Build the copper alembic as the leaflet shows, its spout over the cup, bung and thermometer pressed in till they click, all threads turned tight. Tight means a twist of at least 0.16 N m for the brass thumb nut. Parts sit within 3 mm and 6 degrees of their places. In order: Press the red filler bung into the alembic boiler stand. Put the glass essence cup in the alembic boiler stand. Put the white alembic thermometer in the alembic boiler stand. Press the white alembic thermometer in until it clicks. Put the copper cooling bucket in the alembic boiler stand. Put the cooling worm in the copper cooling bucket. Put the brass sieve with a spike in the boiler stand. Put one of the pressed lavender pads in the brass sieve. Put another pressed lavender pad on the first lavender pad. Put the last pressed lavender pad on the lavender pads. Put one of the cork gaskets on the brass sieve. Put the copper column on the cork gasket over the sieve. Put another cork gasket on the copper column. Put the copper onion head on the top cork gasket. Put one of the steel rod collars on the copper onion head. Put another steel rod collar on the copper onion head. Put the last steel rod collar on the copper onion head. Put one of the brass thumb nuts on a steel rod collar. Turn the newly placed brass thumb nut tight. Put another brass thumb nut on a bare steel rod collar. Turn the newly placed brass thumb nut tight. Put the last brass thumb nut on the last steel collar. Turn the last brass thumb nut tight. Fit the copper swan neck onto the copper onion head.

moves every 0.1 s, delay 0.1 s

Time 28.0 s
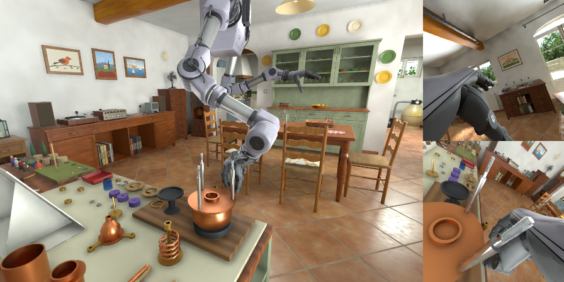C514 R517584413495600499453498588034t515522624i523571625m505571625r489540564l473537557e484490435 L645497565556571457424565508096t515512623i526395624m505394625r484394622l460398603e525505602

R500492500
R500488500
R500487500
R500490500
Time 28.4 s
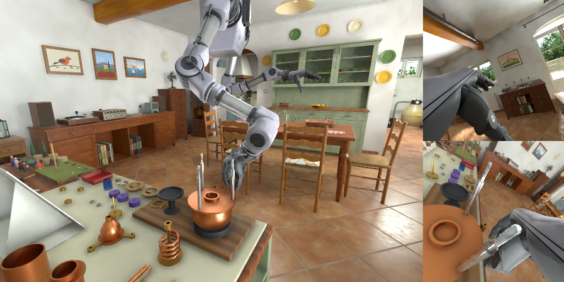C514 R517580413495600499453498588032t515523624i523571625m505571625r489540566l473537559e481487433 L645497565556571457424565508096t515512623i526395624m505394625r484394622l460398603e525505602

R500495500
hold
hold
hold
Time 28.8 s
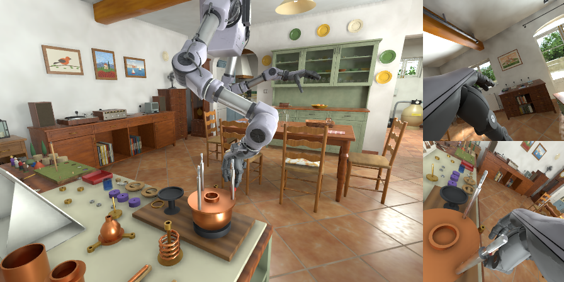C514 R517578413495600499453498588032t515523624i523571625m505571625r489540566l473537559e481486432 L645497565556571457424565508096t515512623i526395624m505394625r484394622l460398603e525505602

R503489505
R507477512500502499500
R515473524499505499500
R523476537500507500500t500499500i500501500m500501500
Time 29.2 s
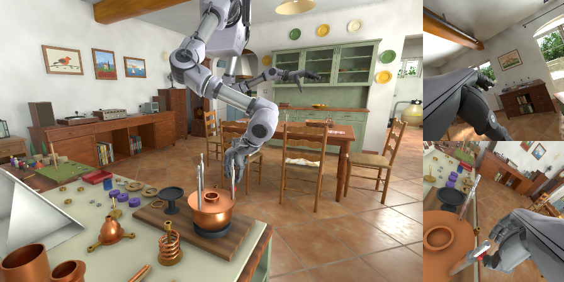C514 R518574415496600499454499589032t515523624i523571625m505571625r489540566l473537559e478482430 L645497565556571457424565508096t515512623i526395624m505394625r484394622l460398603e525505602

R530479546500508500500
R532481546500510499500t500498500i500502500m500502500
R535483545499511499500t500498500i500502500m500502500
R537484543500512499500t500498500
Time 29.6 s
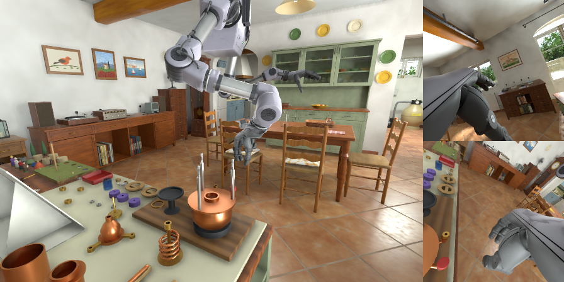C514 R531563434496600498466501594035t515522624i523572625m505572625r489540566l473537559e475485436 L645497565556571457424565508096t515512623i526395624m505394625r484394622l460398603e525505602

R541483538500512499500t500497500i500503500m500503500
R542481529499512500500t500498500i500502500m500502500
R543480509499512500500t500496500i500504500m500504500
R540479487499513499500t500498500i500501500m500501500
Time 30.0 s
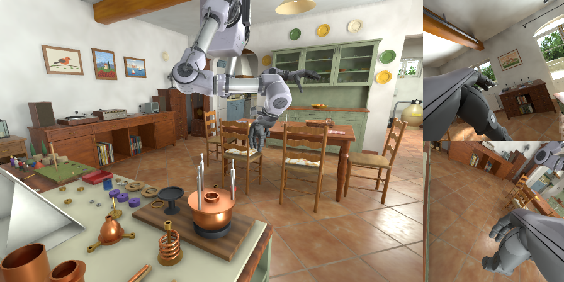C514 R548556449496600497483502599041t515519624i523575625m505575625r489540566l473537559e483495445 L645497565556571457424565508096t515512623i526395624m505394625r484394622l460398603e525505602

R530480463499513499500t500496500i500504500m500504500
R518484450499513499500t500498500i500501500m500501500
R509487443499512499500t500496500i500504500m500504500
R505489443499512499500t500498500i500501500m500501500
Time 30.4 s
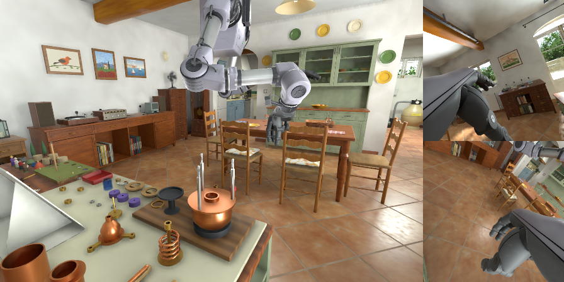C514 R559548433496600496502504600047t515516624i523578625m505578625r489540566l473537559e487484426 L645497565556571457424565508096t515512623i526395624m505394625r484394622l460398603e525505602

R503489441499511499500t500497500i500503500m500503500
R502489443499510499500
R503488445499509499500
R505487449499508499500
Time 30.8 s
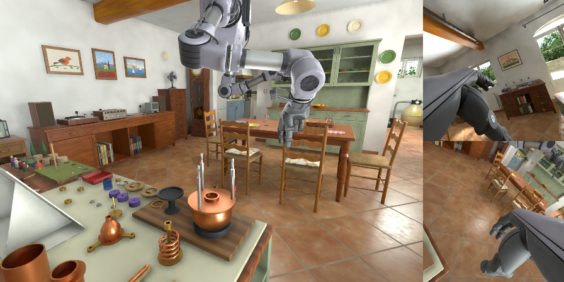C514 R560544409497600496517505598053t515513624i524581625m505581625r489540566l473537559e490469412 L645497565556571457424565508096t515512623i526395624m505394625r484394622l460398603e525505602

R507487459499505499500
R508489473500503500500
R506494488
hold
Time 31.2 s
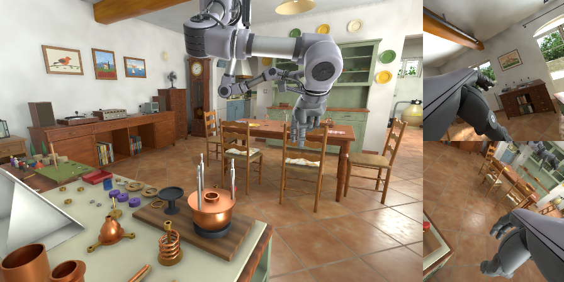C514 R563539394497600496524505597054t515512624i524581625m505581625r489540566l473537559e495467409 L645497565556571457424565508096t515512623i526395624m505394625r484394622l460398603e525505602

R500500500499500500500
hold
hold
hold
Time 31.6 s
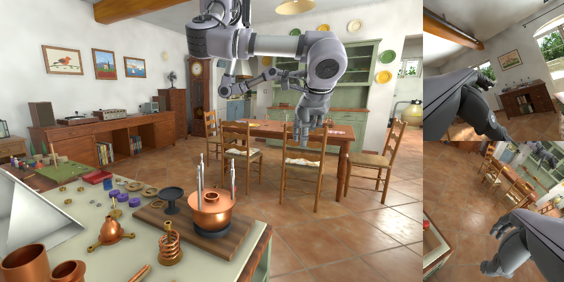C514 R564538393497600495524505597054t515512624i524581625m505581625r489540566l473537559e495467409 L645497565556571457424565508096t515512623i526395624m505394625r484394622l460398603e525505602

B500500496
B500500489
B500500481
B500500472
B500500464
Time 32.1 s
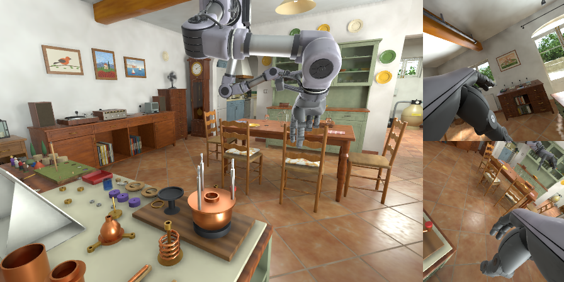C514 R558538392497600495528505596054t515512624i524581625m505581625r489540566l473537559e489467410 L646497560554571455425565511096t515512623i526395624m505394625r484394622l460398603e528505602

B500500456
B500500450
B500500444
B500500438
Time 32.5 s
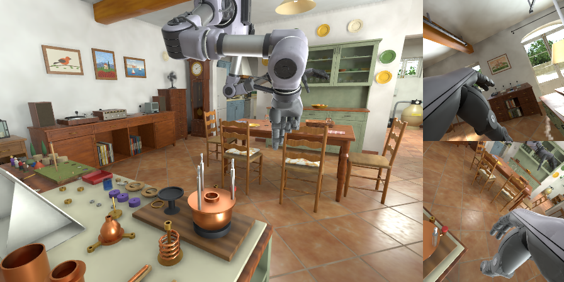C514 R542538388496600496539505592054t515512624i524581625m505581625r489540566l473537559e476467414 L648497546549571449426565519096t515512623i526395624m505394625r484394622l460398603e534505600

B500500431
B500500426
B500500423
B500500420
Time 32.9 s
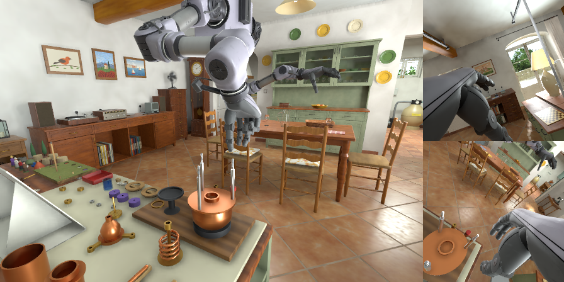C514 R508538387496600497558505581054t515512624i524581625m505581625r489540566l473537559e447467428 L647497517536571439433565535096t515512623i526395624m505394625r484394622l460398603e550505594

B500500417
B500500415
B500500414
B500500412
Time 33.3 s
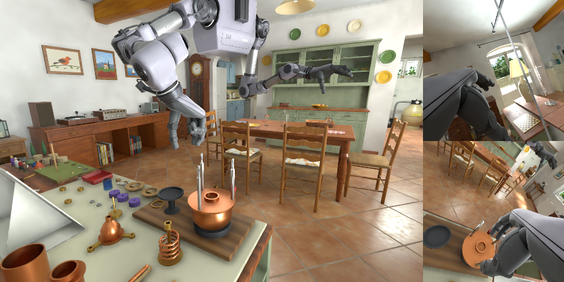C514 R473538394495600498576505565054t515512624i524581625m505581625r489540566l473537559e423467449 L639497486521571432443565550096t515512623i526395624m505394625r484394622l460398603e563505585

B500500413
B500500414
B500500418
B500500421
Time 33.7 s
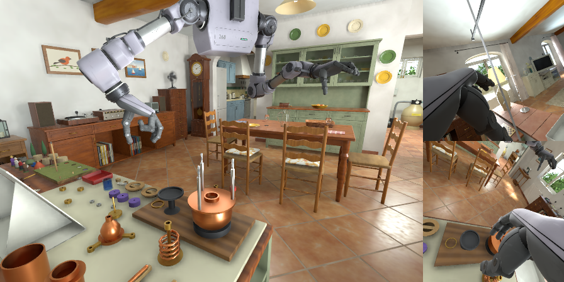C514 R442538408495600499588505546054t515512624i524581625m505581625r489540566l473537559e408467469 L624497461505571430456565562096t515512623i526395624m505394625r484394622l460398603e571505576

B500500423
B500500427
B500500434
B500500438
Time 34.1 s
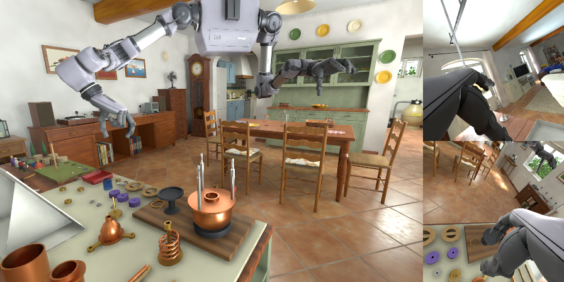C514 R413538430495600500597505523054t515512624i524581625m505581625r489540566l473537559e394467501 L603497437488571430472565571096t515512623i526395624m505394625r484394622l460398603e580505560

B500500444
B500500451
B500500459
B500500466
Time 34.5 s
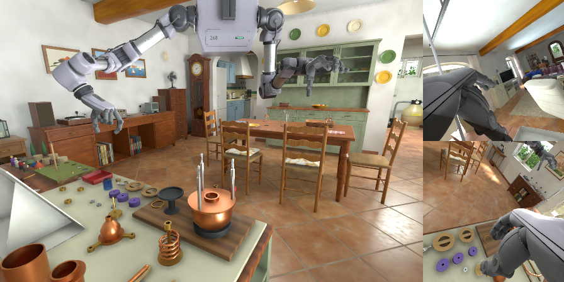C514 R398538448495600501600505508054t515512624i524581625m505581625r489540566l473537559e390467520 L586497425477571433483565574096t515512623i526395624m505394625r484394622l460398603e583505551

B500500474
B500500482
B500500491
hold
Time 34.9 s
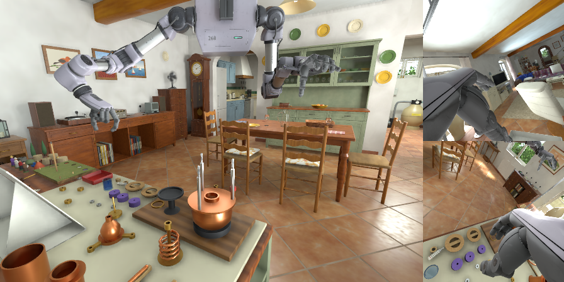C514 R392538456495600501600505501054t515512624i524581625m505581625r489540566l473537559e389467527 L579497421473571435488565575096t515512623i526395624m505394625r484394622l460398603e583505547

hold
R500501500
R500505500e500505500 L500505500e500505500
R500513500e500513500 L500513500e500513500
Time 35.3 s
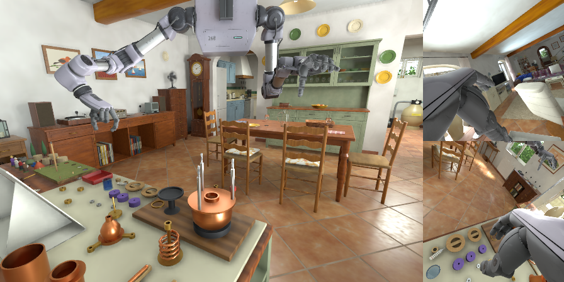C514 R392539457495600502600505501054t515512624i524581625m505581625r489540566l473537559e389468527 L578497421472571435489565575096t515512623i526395624m505394625r484394622l460398603e583505547

R500521500e501521500 L500522500e500520500
R500525500e502525499 L500525500e499522501
R500526500e502526499 L500526500e499522501
R500523500e500522500 L500522500e500521500
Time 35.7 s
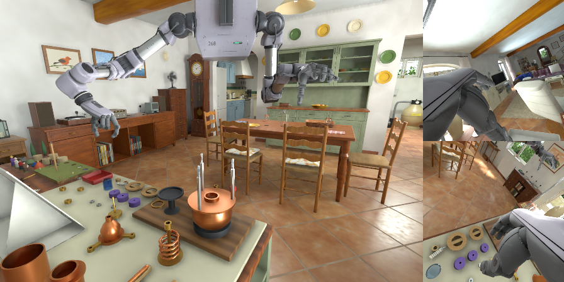C514 R392548457495600502600505501054t515512624i524581625m505581625r489540566l473537559e390478527 L578507421472571435489565575096t515512623i526395624m505394625r484394622l460398603e583514548

R500516500e497516501 L500516500e501522498
R500508500e496508501 L500508500e501515498
hold
hold
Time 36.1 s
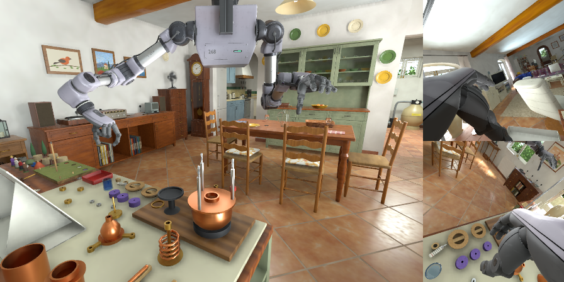C514 R392554457495600502600505501054t515512624i524581625m505581625r489540566l473537559e389482527 L578512421472571435489565575096t515512623i526395624m505394625r484394622l460398603e583520547

hold
hold
R495510505500504500500
R490520511499510499500 L500500500
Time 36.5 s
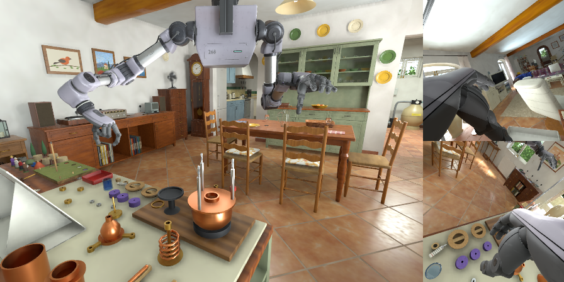C514 R392553457495600502600505501054t515512624i524581625m505581625r489540566l473537559e389482527 L578512421472571435489565575096t515512623i526395624m505394625r484394622l460398603e584520547

R484529519499517499500
R480533523499523499500
R480534523499525499500
R480534522498527498500
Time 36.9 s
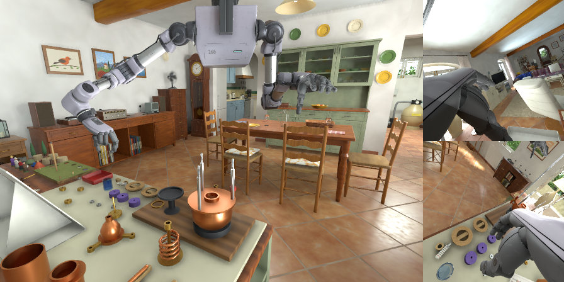C514 R385566465497600502596504474054t515512624i524581625m505581625r489540566l473537559e388480534 L578512421472571435489565575096t515512623i526395624m505394625r484394622l460398603e584520547

R482534520498527499500
R484538519499527499500
R489543514499524499500
R492544508499521499500
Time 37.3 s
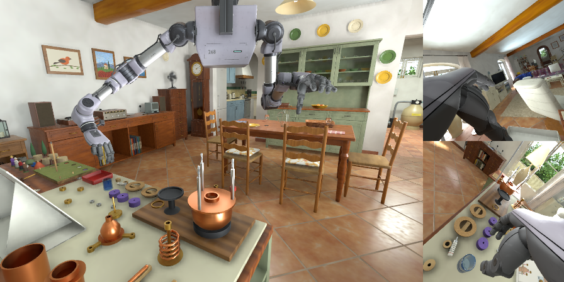C514 R378579473499600501582501443054t515512624i524581625m505581625r489540566l473537559e390482538 L578512421472571435489565575096t515512623i526395624m505394625r484394622l460398603e584520547

R496538504499514500500
R499527501
R500515500
R500505499500500500500
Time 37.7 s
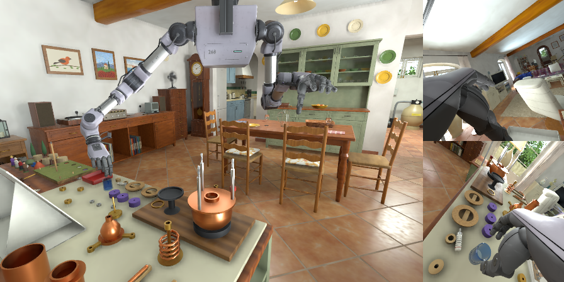C514 R376595475500600500568500427054t515512624i524581625m505581625r489540566l473537559e398494534 L578512421472571435489565575096t515512623i526395624m505394625r484394622l460398603e583520547

hold
R500500500
hold
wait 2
R500500501
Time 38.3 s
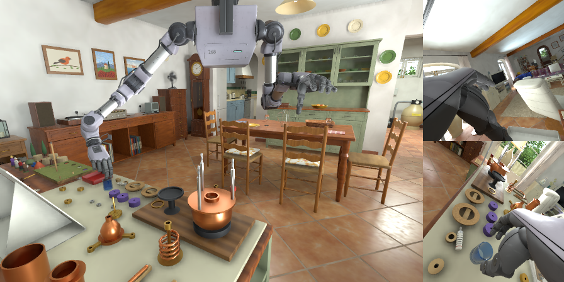C514 R376596475500600500568500427054t515512624i524581625m505581625r489540566l473537559e399494534 L578512421472571435489565575096t515512623i526395624m505394625r484394622l460398603e584520547

hold
hold
hold
R501509499
R501518499
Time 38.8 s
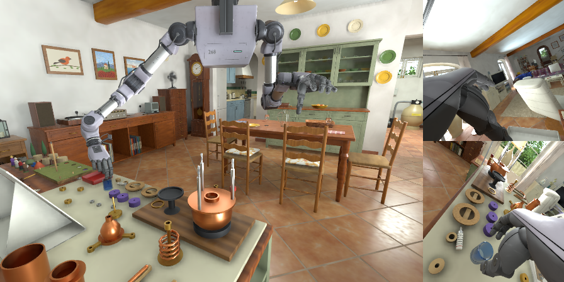C514 R376596475500600500569500427054t515512624i524581625m505581625r489540566l473537559e399495533 L578512421472571435489565575096t515512623i526395624m505394625r484394622l460398603e584520547

R502521499
R501518499
R500511500
hold
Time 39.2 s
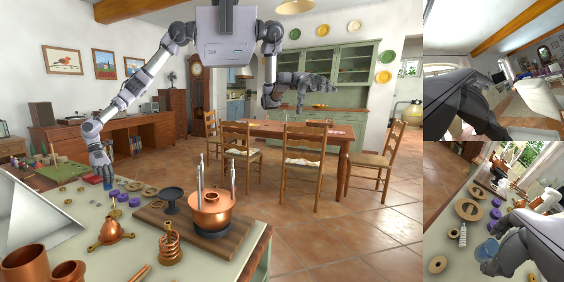C514 R377604475501600500568499427054t515512624i524581625m505581625r489540566l473537559e404500524 L578512421472571435489565575096t515512623i526395624m505394625r484394622l460398603e583520547

hold
Rt500503500i500498500m500499500
Rt500506500i500495500m500495500
hold
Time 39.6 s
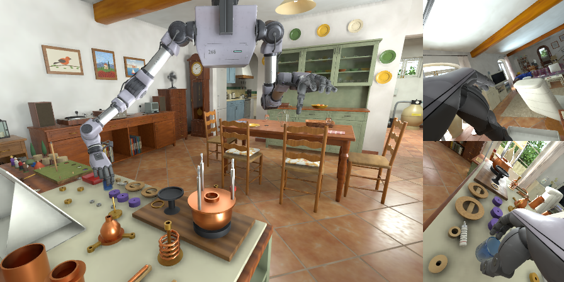C514 R377605475500600500569500427052t515514624i524580625m505581625r489540566l473537559e404500524 L578512421472571435489565575096t515512623i526395624m505394625r484394622l460398603e583520547

Rt500505500i500495500m500495500
Rt500504500i500495500m500495500
Ri500495500m500495500
Rt500504500i500496500m500496500
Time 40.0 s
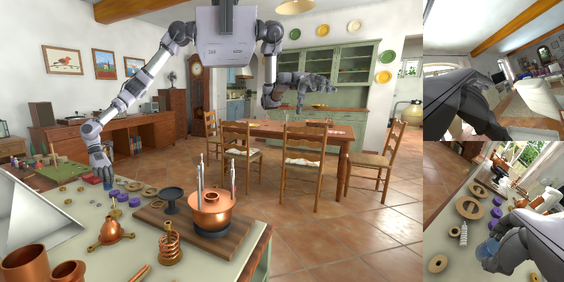C514 R377604475500600500568500427039t515520624i523574625m505574625r489540566l473537559e404500524 L578512421472571435489565575096t515512623i526395624m505394625r484394622l460398603e584520547

Rt500504500i500496500m500496500
Rt500499500i500496500m500498500
Rt500502500i500499500m500499500
Rt501509498i500498499m500497499r500500499l500500499
Rt501515497i500496499m500495498r500500497l500500497
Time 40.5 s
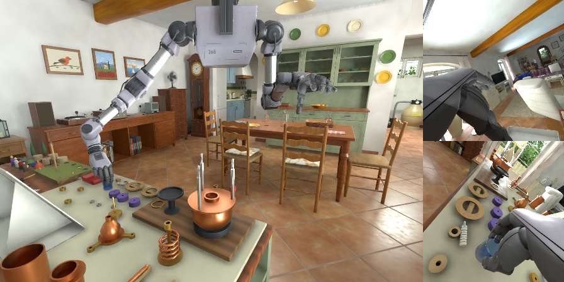C514 R377604475500600500568500427035t515520625i523570625m505571625r489540566l473537559e404500524 L578512421472571435489565575096t515512623i526395624m505394625r484394622l460398603e584520547

Rt501515497i500494499m500494498
Rt501514497i499493499m500493498r500500497
Rr500500497l500500498
Rl500500498
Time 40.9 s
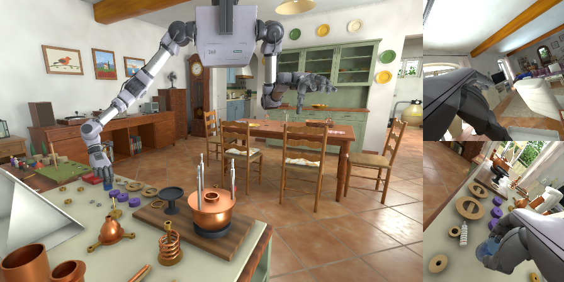C514 R377604475500600500568500427033t515523624i523570625m505571625r489540562l473537556e404500524 L578512421472571435489565575096t515512623i526395624m505394625r484394622l460398603e584520547

Rr500500497l500500498
R500498500l500501498
R500489500r500501497l500501498
R501479499500501501500
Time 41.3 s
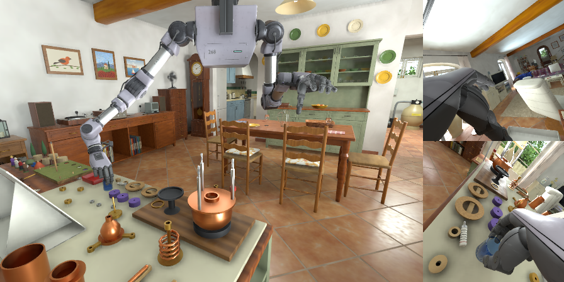C514 R377604475500600500568500427033t515523624i523570625m505571625r489540559l473538554e403499527 L578512421472571435489565575096t515512623i526395624m505394625r484394622l460398603e584520547

R512475493500504501500r500501498l500501498
R526477484500508500500
R536483479500512499500
R539488477500514499500r500502499l500501499
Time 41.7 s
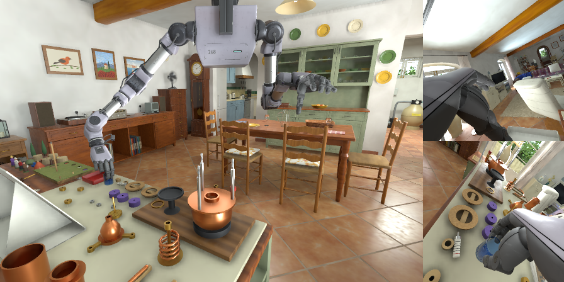C514 R381595472499600501564501423033t515523624i523570625m505571625r488541557l472539552e399495538 L578512421472571435489565575096t515512623i526395624m505394625r484394622l460398603e584520547

R539492477499516499500
R537494477499516499500
R536495478500517499500
R536496478500518500500
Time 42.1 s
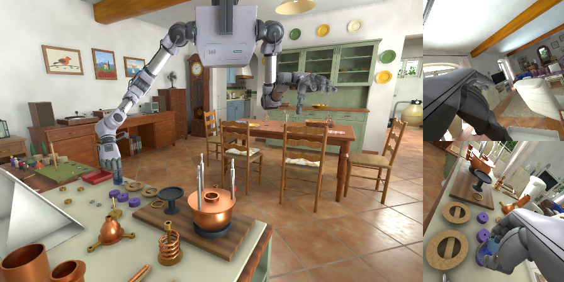C514 R397591462500600501547500411033t515523624i523570625m505571625r488543556l472540551e404498546 L578512421472571435489565575096t515512623i526395624m505394625r484394622l460398603e583520547

R535497478500519500500
R536497478499519500500
R535498478500518500500
R536498478500519500500
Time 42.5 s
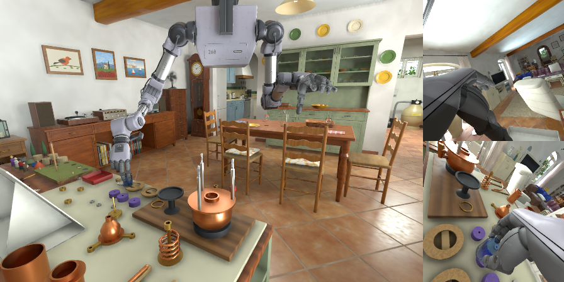C514 R414590452501600500519500402033t515523624i523570625m505571625r488543555l472540551e424512548 L578512421472571435489565575096t515512623i526395624m505394625r484394622l460398603e583520547

R537498477500519500500
R539499476500519500500
R541501475500518501500
R542502474500517501500
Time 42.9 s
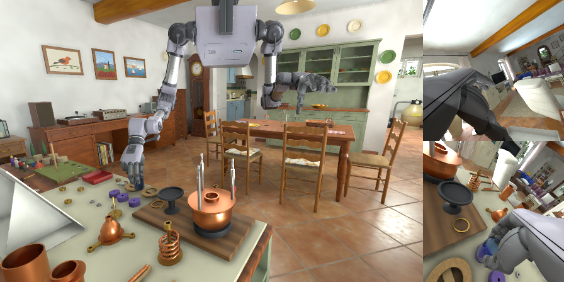C514 R429589442502600500492501400033t515523624i523570625m505571625r488543555l472540551e447521542 L578512421473571435489565575096t515512623i526395624m505394625r484394622l460398603e583520547

R543506474500515500500
R538510477500512500500
R524515486500507501500
R509518494
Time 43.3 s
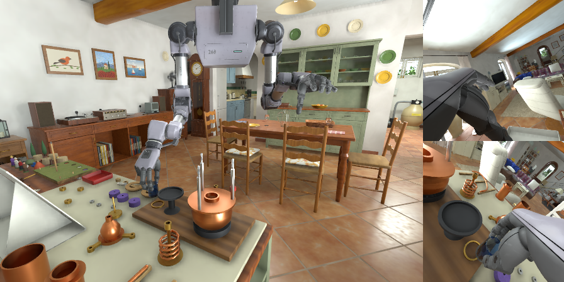C514 R446592432502600500472501404033t515523624i523570625m505571625r488543555l472540551e466523532 L578512421473571435489565575096t515512623i526395624m505394625r484394622l460398603e583520547

R500513500500500500500
hold
hold
hold
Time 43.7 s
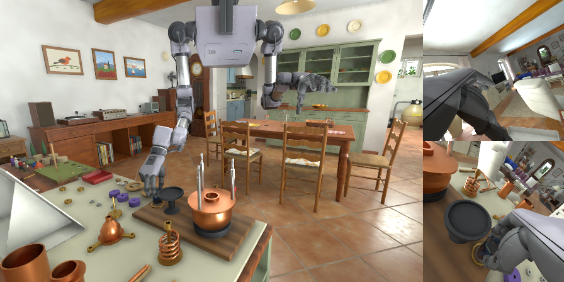C514 R447597431502600500471501404033t515523624i523570625m505571625r488543555l472540551e466523530 L578512421472571435489565575096t515512623i526395624m505394625r484394622l460398603e583520547

R499502500499500501500
R500504499498500501500
R501505499
R500504499
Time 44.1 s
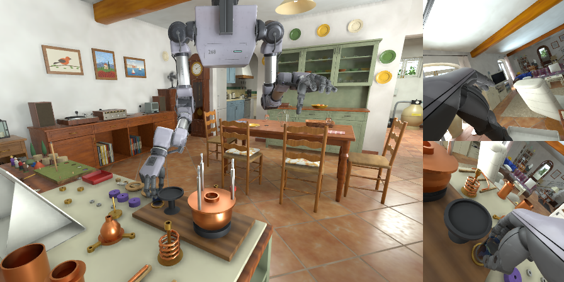C514 R447598431501600499471499404033t515523624i523570625m505571625r488543555l472540551e466523530 L578512421472571435489565575096t515512623i526395624m505394625r484394622l460398603e584520547

R500504500
R500505500
R500505500
R500504500
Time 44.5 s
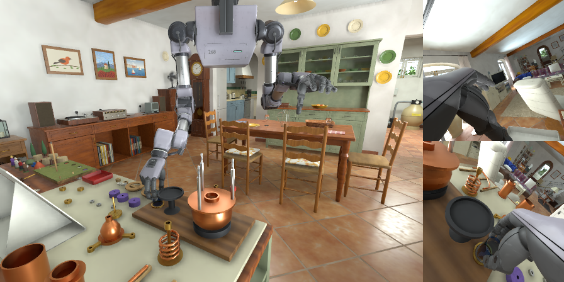C514 R447600431501600499471499404033t515523624i523570625m505571625r488543555l472540551e466523530 L578512421472571435489565575096t515512623i526395624m505394625r484394622l460398603e584520547

hold
R500500500
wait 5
Rt501512497
R500500501t500505499i500497499m500497499
Rt500499500i500501500m500501500
hold
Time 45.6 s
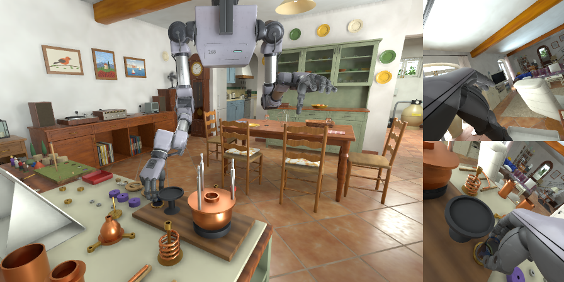C514 R447600431501600498471499404034t515522624i523570625m505571625r488543555l472540551e466523529 L578512421472571435489565575096t515512623i526395624m505394625r484394622l460398603e584520547

Ri500501500m500501500
Rt500499500i500501500m500501500
Rt500498500i500502500m500502500
Rt500494500i501506500m500506500r500499502l500499501
Rt500493500i501507500m500507500r500499505l500499504
Rt500495500m500505500r500499505l500499505
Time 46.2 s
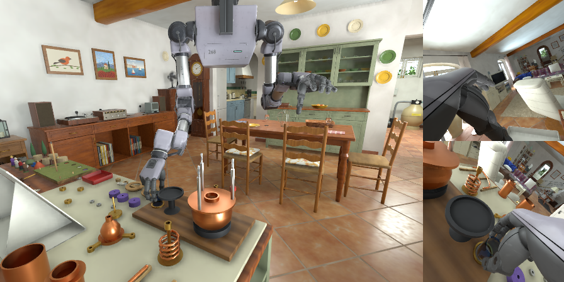C514 R447600431501600499471499404046t515516624i523577625m505578625r488542558l472539552e466523530 L578512421472571435489565575096t515512623i526395624m505394625r484394622l460398603e584520547

Rr500499505l500499505
Rr500499505l500499504
Rr500499504l500499504
R500492500r500499503
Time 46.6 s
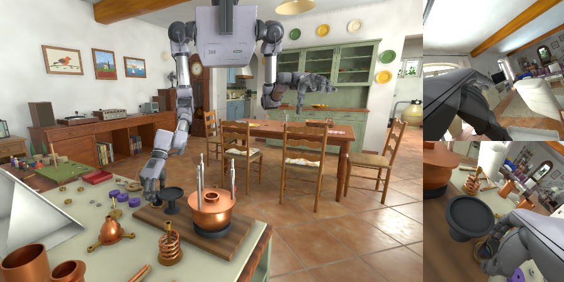C514 R447600431501600499471499404051t515514624i523579625m505580625r489541564l473538558e466523530 L578512421472571435489565575096t515512623i526395624m505394625r484394622l460398603e584520547

R499481500
R490477508500498500500
R476481521500495500500t500501500i500499500m500499500r500500501
R465488531500493500500t501504500i500498500m500498500
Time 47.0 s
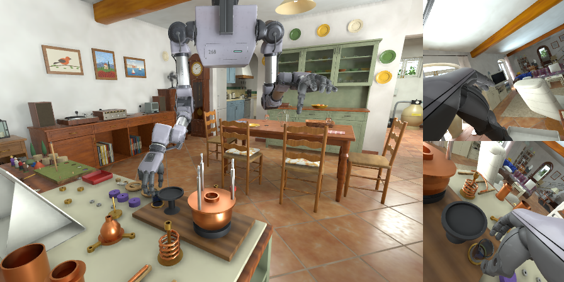C514 R442592435501600498474499403051t515514624i523579625m505580625r489540566l473538560e462523536 L578512421472571435489565575096t515512623i526395624m505394625r484394622l460398603e584520547

R460492535500490500500t500501500i500499500m500499500
R460496535500489500500t500501500
R459498536501488501500t500505500i500497500m500497500r500500499l500500499
R457500537501486501500t500502500i500498500m500498500r500499500l500499500
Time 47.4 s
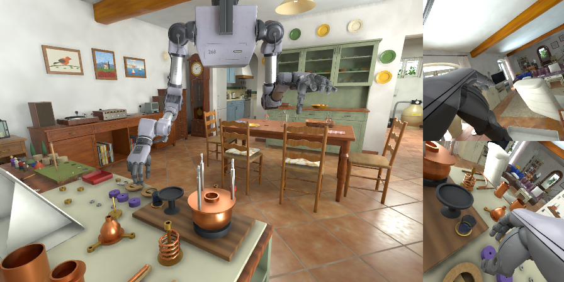C514 R426590450501600499489499401046t515517624i523578625m505578625r489540566l473538559e441517550 L578512421472571435489565575096t515512623i526395624m505394625r484394622l460398603e584520547

R458501536500486500500i500499500m500499500l500499500
R458501536500486500500t500506499i500497499m500497499r500500499l500500499
R460503535501487500500t500501500i500498500m500498500r500501500l500501500
R461505534501488500500i500499500m500499500
